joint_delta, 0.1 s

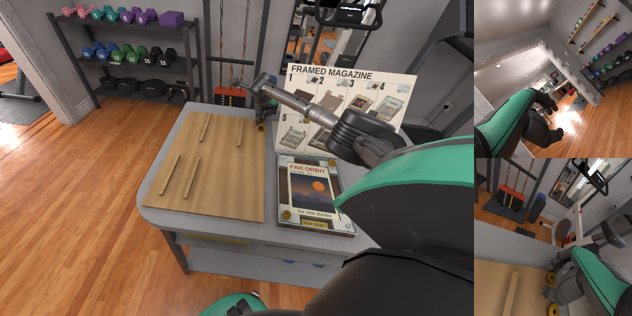R joints 62 49 -54 57 32 -71 73, 612 -530 824, 0 0 -100, 44 -90 0, 32, tips 14 22 125, 23 69 126, 6 69 126, -10 40 66, -21 39 60. L joints -2 43 8 134 6 -51 36, 525 319 1014, 66 13 -74, -74 -3 -67, 34, tips 15 -23 125, 24 -71 125, 7 -72 125, -10 -40 66, -22 -39 60. Torso joints 248. Base. Head -34 41. Camera 120 -46 1300, 54 -42 -73, -55 -83 7

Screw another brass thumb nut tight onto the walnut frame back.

R500502500501500500500483t501511500i500494500m500493500l500500500 L501500499500500499500501t500500500i500500500l500500500 E500500
